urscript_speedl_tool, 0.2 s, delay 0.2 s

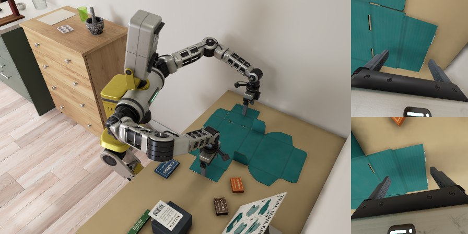R 127 1041 805, 4 100 6, -54 7 -84, 105. L 378 1042 1198, -4 100 -6, 54 7 84, 105. Base. Camera 1082, -2 68 74, 100 3 0

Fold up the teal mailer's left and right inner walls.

speedl(in_tool([0.002, -0.012, 0.042, 0.00, 0.00, 0.00]), a=5) # right
rq_move(11) # right
speedl(in_tool([-0.001, -0.011, 0.042, 0.00, 0.00, 0.00]), a=5) # left
rq_move(11) # left
set_base([0.000, 0.000, 0.00])
